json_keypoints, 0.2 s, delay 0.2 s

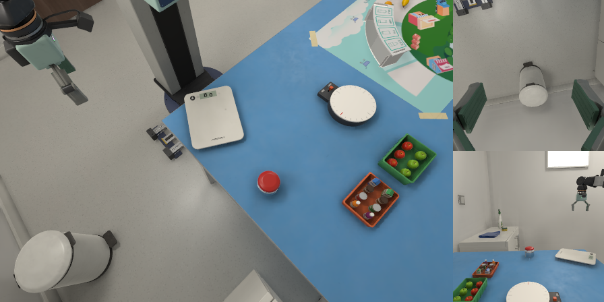R 361 -468 281, 4 -6 -100, 98 -19 5, 96. Base. Camera 855 -429 677, -33 22 -92, 67 74 -6
{"arm": {"points": [356.6, -461.8, 401.2, 304.0, -457.6, 278.8, 417.9, -479.3, 284.1]}, "base": [0.0, 0.0, 0.000]}

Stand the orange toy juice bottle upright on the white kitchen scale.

{"base": [-0.1, 9.2, 0.000]}
